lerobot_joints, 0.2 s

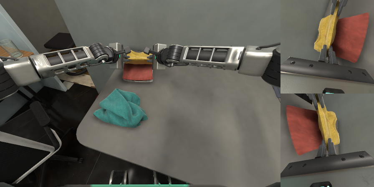R joints 79 27 -102 79 -140 28 -15, 640 -50 898, 70 39 -60, 66 -2 75, 7. L joints 71 31 -88 78 -133 30 -36, 643 71 899, 68 -42 -60, -65 2 -76, 7. Torso joints 418. Base. Head 0 53. Camera 114 0 1283, 61 0 -79, 0 -100 0
{"right_j1.pos": 79.0, "right_j2.pos": 27.1, "right_j3.pos": -101.6, "right_j4.pos": 78.7, "right_j5.pos": -140.3, "right_j6.pos": 28.4, "right_j7.pos": -15.1, "right_grip.pos": 7, "left_j1.pos": 70.7, "left_j2.pos": 30.7, "left_j3.pos": -88.0, "left_j4.pos": 78.3, "left_j5.pos": -132.6, "left_j6.pos": 30.0, "left_j7.pos": -35.8, "left_grip.pos": 6, "t1.pos": 417.9, "forward.pos": 0.0, "left.pos": 0.0, "turn_left.pos": 0.0, "pan.pos": 0.0, "tilt.pos": 52.7}

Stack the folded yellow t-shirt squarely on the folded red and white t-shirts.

{"right_j1.pos": 78.0, "right_j2.pos": 27.4, "right_j3.pos": -101.9, "right_j4.pos": 80.0, "right_j5.pos": -139.6, "right_j6.pos": 29.2, "right_j7.pos": -14.8, "right_grip.pos": 6, "left_j1.pos": 69.4, "left_j2.pos": 31.5, "left_j3.pos": -88.2, "left_j4.pos": 80.0, "left_j5.pos": -132.5, "left_j6.pos": 31.0, "left_j7.pos": -35.0, "left_grip.pos": 4, "t1.pos": 418.0, "forward.pos": 0.0, "left.pos": 0.1, "turn_left.pos": 0.0, "pan.pos": 0.1, "tilt.pos": 52.7}
